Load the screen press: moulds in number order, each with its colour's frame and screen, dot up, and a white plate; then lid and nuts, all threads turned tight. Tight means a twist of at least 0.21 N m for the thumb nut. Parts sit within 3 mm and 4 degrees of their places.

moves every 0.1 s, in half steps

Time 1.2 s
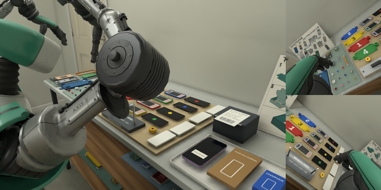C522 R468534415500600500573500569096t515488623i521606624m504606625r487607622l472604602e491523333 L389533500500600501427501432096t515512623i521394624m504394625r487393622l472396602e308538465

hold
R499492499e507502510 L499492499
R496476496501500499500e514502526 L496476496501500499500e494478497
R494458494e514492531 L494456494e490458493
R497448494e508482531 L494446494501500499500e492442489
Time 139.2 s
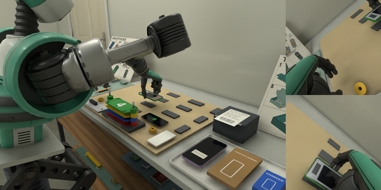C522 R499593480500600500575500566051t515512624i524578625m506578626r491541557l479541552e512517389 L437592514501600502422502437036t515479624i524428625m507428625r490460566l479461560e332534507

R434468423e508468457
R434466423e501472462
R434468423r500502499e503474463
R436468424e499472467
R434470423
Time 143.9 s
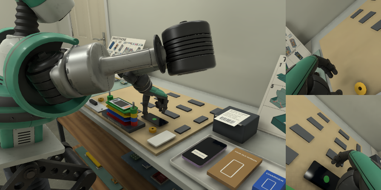C522 R503599442500600499576501565074t515502625i524591625m506592626r490540566l478539560e517520353 L437592514501600502422502437036t515479624i524428625m507428625r490460566l479461560e332535507

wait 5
R500498500
hold
hold
hold
R503510500t500504500i500495500m500495500
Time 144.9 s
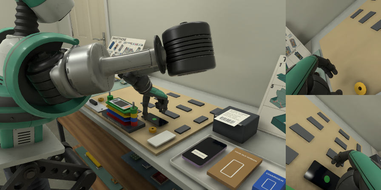C522 R503600443500600500576500565074t515502625i524591625m506592626r490540566l478539560e518520353 L437592514501600502422502437036t515479624i524428625m507428625r490460566l479461560e332535507

R503522500502500501500
R501526498t500504500i500495500m500495500
R501522498t500504500i500495500m500495500
R500514500t500504500i500495500m500495500
Rt500504500i500495500m500495500
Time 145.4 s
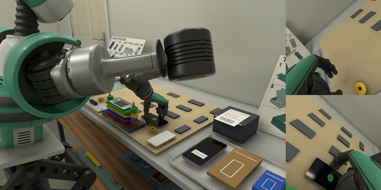C522 R504605443500600500576500565059t515509625i524582625m506583626r490540566l478539560e518523354 L437592514501600502422502437036t515479624i524428625m507428625r490460566l479461560e332535507

Rt500504500i500495500m500495500
Rt500504500i500495500m500495500
Rt500504500i500495500m500495500
Rt500504500i500495500m500494500
Rt500499500i500501500m500494500
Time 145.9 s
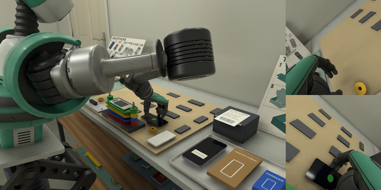C522 R503605443500600500576500565050t515512625i524576625m506577626r490540566l478539560e518523354 L437592514501600502422502437036t515479624i524428625m507428625r490460566l479461560e332535507

Rt500501500i500499500m500499500
Rt501506500i500497500m500498499l500500499
Rt501511499i499495499m500496498r500500497l500500497
Rt501513498i499494499m500494498l501500497
Rm500495499r500500497
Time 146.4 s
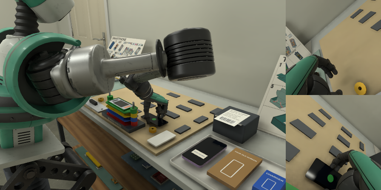C522 R503605442499600500576500565048t515513624i523576625m506576625r490540563l479539557e518523354 L437592514501600502422502437036t515479624i524428625m507428625r490460566l479461560e332535507

R500496500t501513499i500494499m500494499r500500497l501501498
R496480502l501501498
R489460507t500513499r500500497l500500498e497476500
R476440516r500500497l500500498e496466515
R462426523e492462525
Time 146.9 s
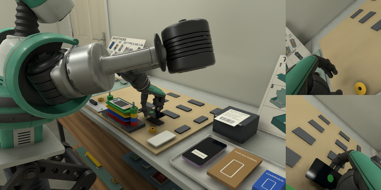C522 R500596445500600500576500565048t515513624i524576625m507576625r490540559l479540554e517519355 L437592514501600502422502437036t515479624i524428625m507428625r490460566l479461560e332535507

R450424525500502500500r500501498l500501498e490460539
R438430524e490460546
R426446513e488462548
R416462503499502502500r499501499l500501498
R413482492
